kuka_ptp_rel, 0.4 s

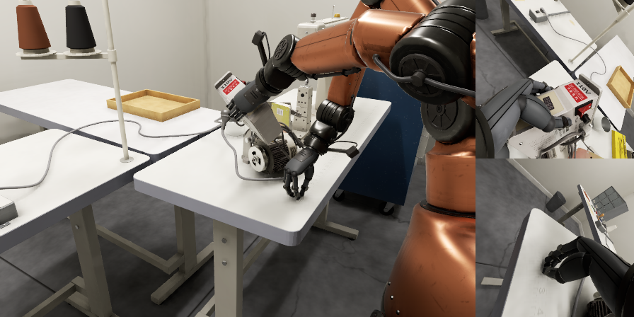R joints 95 31 16 127 70 28 -169, 182 -452 13, 0 0 -100, 96 27 0, 6, tips 13 28 105, 20 46 105, 5 47 105, -8 34 55. L joints -60 84 23 45 119 -30 -30, 305 -554 238, -15 -93 -34, -78 -10 62, 48, tips 11 -10 105, 17 -71 105, 2 -71 105, -11 -72 102. Torso joints 85. Camera 524 257 471, -23 -88 -42, -97 25 1

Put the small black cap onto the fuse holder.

R: PTP_REL {A1 -0.19, A2 -0.71, A3 -0.18, A4 0.20, A5 -0.48, A6 0.33, A7 0.79}
R: GRIP(0.0)
R: SET_thumb({thumb_x 0.0, thumb_y 0.8, thumb_z -0.3})
R: SET_middle({middle_x 0.0, middle_y -1.2, middle_z 0.0})
R: SET_ring({ring_x 0.0, ring_y 0.1, ring_z -2.5})
L: PTP_REL {A1 0.01, A2 -0.03, A3 -0.02, A4 0.05, A5 -0.01, A6 0.02, A7 0.03}
L: GRIP(33.6)
